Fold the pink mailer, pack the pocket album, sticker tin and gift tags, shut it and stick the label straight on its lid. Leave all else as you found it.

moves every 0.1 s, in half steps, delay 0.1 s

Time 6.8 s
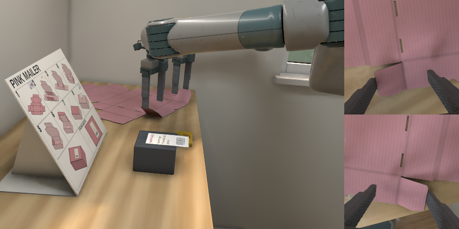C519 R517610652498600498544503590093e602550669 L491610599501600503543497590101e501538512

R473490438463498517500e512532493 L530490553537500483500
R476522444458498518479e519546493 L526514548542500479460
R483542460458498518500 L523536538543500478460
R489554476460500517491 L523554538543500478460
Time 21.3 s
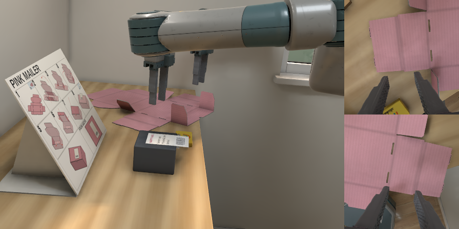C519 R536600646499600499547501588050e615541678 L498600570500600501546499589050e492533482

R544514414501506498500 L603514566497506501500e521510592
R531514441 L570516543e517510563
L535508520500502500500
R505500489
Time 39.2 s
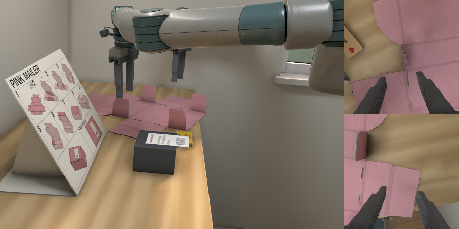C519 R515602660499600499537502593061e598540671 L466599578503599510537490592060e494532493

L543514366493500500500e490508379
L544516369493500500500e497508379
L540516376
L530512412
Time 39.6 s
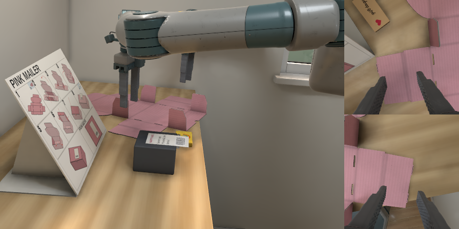C519 R522603662498600496537504593061e607541675 L473601555501600506537494593060e492532471

L518506454497500498500
hold
R502500501
L503500499
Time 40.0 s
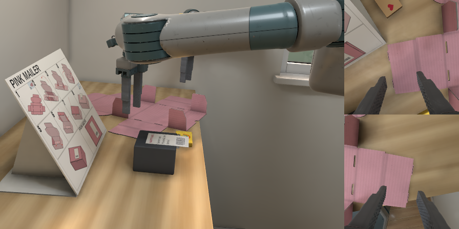C519 R522603662499600496537504593061e607540675 L476603547502600504537495593060e492533461

hold
hold
R502534497 L502536497
R504572498 L502572497
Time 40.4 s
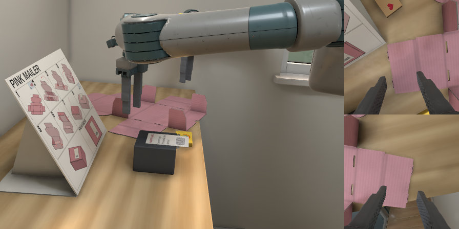C519 R522603662499600496537504593061e607541675 L476603547502600504537496593060e492533461

R504592498 L502592497
R501584498501500503500 L500584500
R501562498 L503562499
R503544499 L503546499
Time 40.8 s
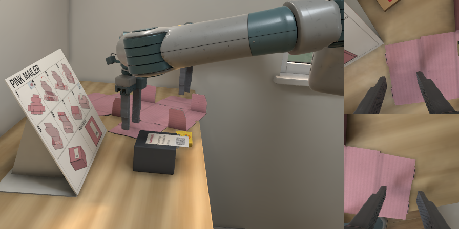C519 R522618662499600496537504593061e608546673 L476618547502600504537496593060e493540462

R504528498 L504528498
R500518496500500500504 L501518498502500501505
R498508489 L504510505e500502512
R495502482 L506504513
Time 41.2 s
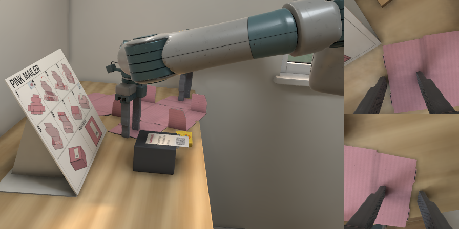C519 R522623662498600496537504593065e608549673 L476623547502600504537495593065e494544462

R494502480 L508504517
R494500484 L508502517
R496494488 L509494513
R497486491 L508488510
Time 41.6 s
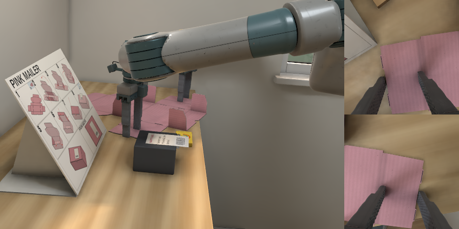C519 R521623660498600496537504593065e607550672 L477623549501600504537496593065e494543464

R498476492 L506478509
R499468487 L506470509
R496460481 L509460513
R492456476 L511454519
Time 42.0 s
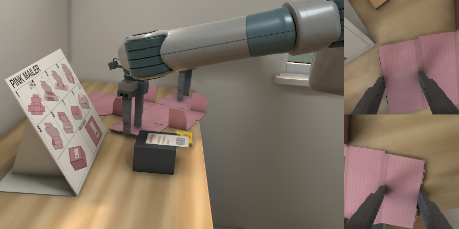C519 R521620660499600497537503593066e606549672 L477620550501600503537497593066e494542465

R489454469 L513452528
R488456464 L514456533503502499500
R485460457 L517460540
R482468450 L520466546
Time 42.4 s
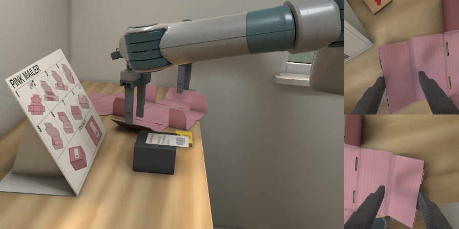C519 R519612656499600498537502593066e605545672 L478612553501600502537498593067e493539468

R480478447 L523476553
R480494447 L523492553
R481526452 L522524547e504514538
R485560460 L517558540
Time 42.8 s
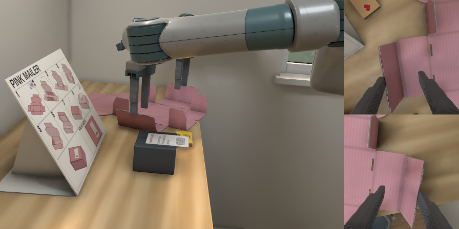C519 R516606649499600499537502593066e600544671 L481607561500600502537498593067e492536475

R489588469 L514588530
R490612472 L512614526
R488580492 L506602520
R496526488 L505532510
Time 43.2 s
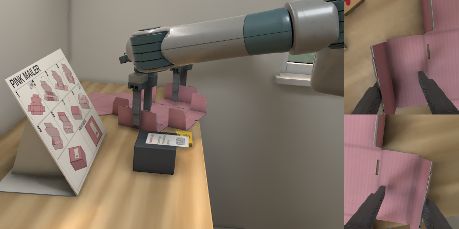C519 R514621645500600497537503593065e597550667 L483621565502600501537498593065e494542481

R507492485 L513492501
R507476485 L513478499
L506480502
R498490496
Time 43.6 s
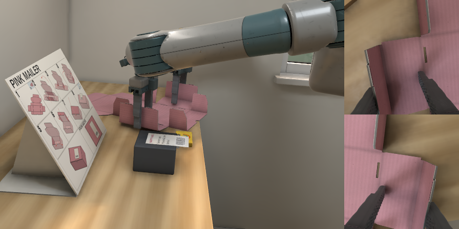C519 R515620643498600496537504593065e598551667 L484621566501600504537496593065e494544480

R497498498 L498496503
hold
hold
R499478490 L504478505
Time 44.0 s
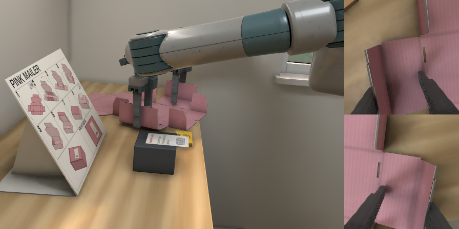C519 R514620643498600496537504593065e598550667 L484620567502600504537496593066e494543480

R496460483 L507460512
R492444476497500501500 L510444521503500499500
R488438466493500503500 L515438529507500497500
R483438456487500506500 L517438540512500496500e497478512
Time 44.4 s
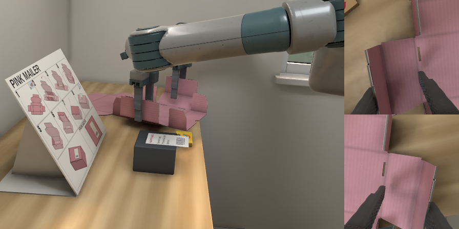C519 R513614641498600495537505593065e597548667 L484614569502600505537495593066e494541481

R481442448483500508500 L521440549519500493500e497480512
R479450444480500509500 L525450554522500492500
R479458441480500509500 L525460557522500492500
R479470441480500509500 L524472556520500491500
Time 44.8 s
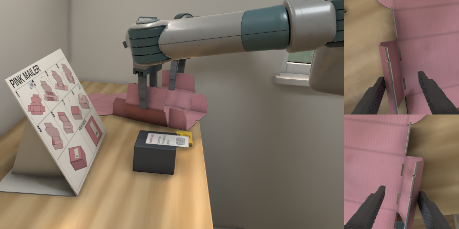C519 R510605633494599486537516592065e596546667 L488605577506599515537484592065e493538482

R480480447481500507500 L521480549517500492500
R488490464 L515488531
R497490486494500501495 L506490509506500499495
R510474521503500499500 L493474474496500502500
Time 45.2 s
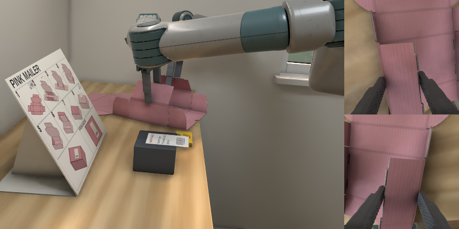C519 R507602625490597476536525590065e594547666 L491602585510597523536475590065e494539484

R523452553511500498500 L479454444491500503500
R531434570516500494500 L472436425486500507500
R531430570520500491500 L474430426483500508500
R524434551520500491500 L480432442481500507500
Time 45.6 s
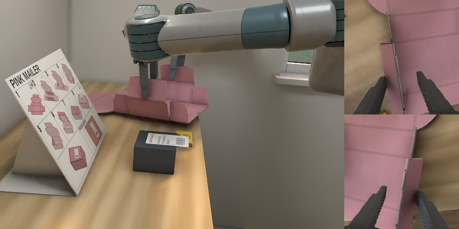C519 R510594634492598483537519591060e596542669 L487594576507598518537481591060e492534480

R518442531517504492530 L489440465481500507500
R527462503512524493500e494486501 L505462496485500509500e501460536
R539480480508548495500 L521482523490500512500e503470552
R552494464504566498500 L529496540491500513500
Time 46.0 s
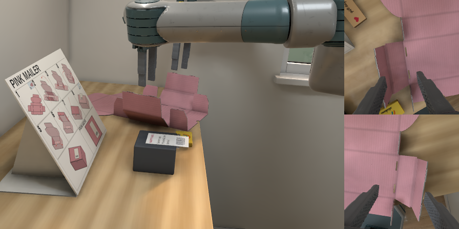C519 R514585638496600492545509589090e596535670 L486585571502600508537492592060e491526480

R553498458504572498500 L530502546494500513500
R553502458502572497500e517492511 L528510544497500512500
R549506460502572497500e513492509 L527518543498500511540
R543512463500572496500e510496506 L523524541501500510540
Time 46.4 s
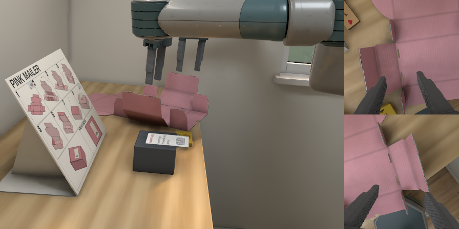C519 R523585632495600497578506562090e600537672 L491586580494600504537498593060e492523490

R538520467499574494500e507518500 L523530541501500510540
R532530473499574494500e502522497 L522534540502500508527
R530534476500574496500e503530495 L519536541503500507500
R527538477500572496500 L517536537503500507500
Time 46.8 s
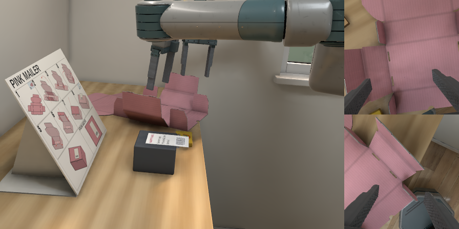C519 R529589627496600499597504522090e602538673 L495591587489599505537500593120e495526499

R527538477500572496500 L517538537503500507500
R524538477500572496500 L517538537503500507500
R524536477499568497500 L518536535
R517524485499548497500 L511524524502500504500
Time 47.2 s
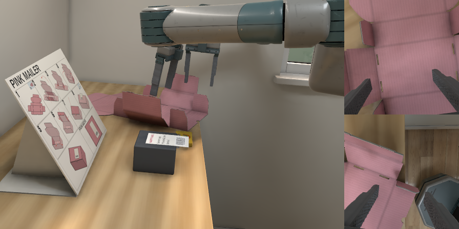C519 R534596623499600501597501478090e602543672 L497599595485599506537500593120e497530505

hold
hold
hold
hold
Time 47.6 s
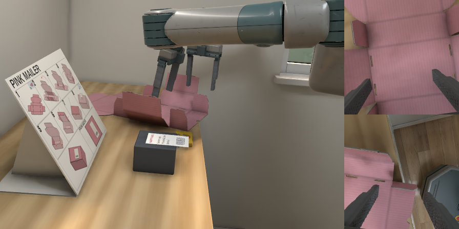C519 R535599622500600500593500463090e603546671 L498601597484598506537500593120e499532508

R504526493 L506536494
R508556491 L508574491
R508574491 L508596491e511556498
R502568494 L503588495e512548500
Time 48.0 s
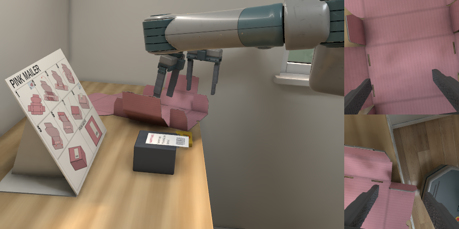C519 R536605621500600500593500463090e603548671 L499609596484599506537500593120e499535508

R497552498 L502570497e511536505
R496538500 L502552497
R492520502 L502536497
R489506502 L502528497
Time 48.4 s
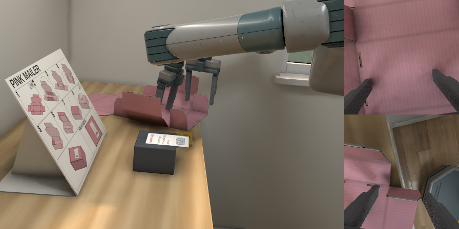C519 R535614621500600500593500463090e605553670 L499621596484599506537500593120e501542508

R483492504 L501522498
R480482506 L499524497
R473472509
R466464512 L499526497
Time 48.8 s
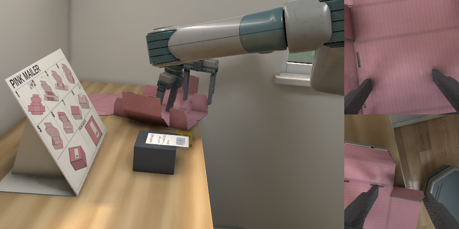C519 R533613622500600500593500463091e603553669 L499622596483598507537500593120e501544508

R455460514
R447462516
R439468518 L502526497
R438478519
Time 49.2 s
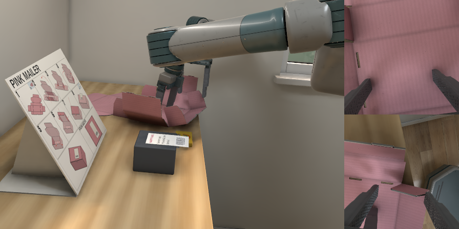C519 R527606624501600500593499463091e598549668 L499622596484598507537500593120e502544508

R435486520
R435496520
R438506519
R442516520
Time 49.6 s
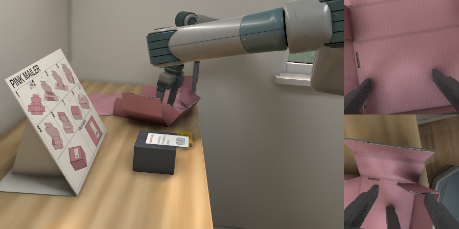C519 R516603627501600500593499463091e591546665 L499622596484598507537500593120e502544508

R448524519
R452530519
R465528513
R480520509
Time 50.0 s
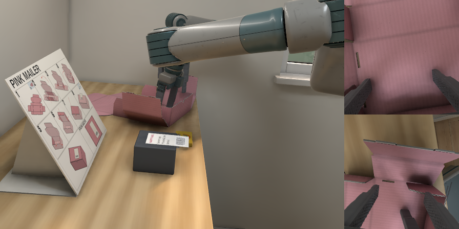C519 R507606631501600500593499463090e586546661 L499622596484598507537500593120e502544508

R508504498
R529490492
R550480485
R564480482
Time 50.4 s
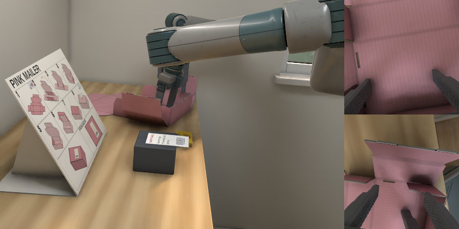C519 R508605630501600500593499463090e586546661 L499622596484598507537500593120e502544508

R567488481
R559492483499500502537
R528470494498500499500
R491444506497500493500e478456500
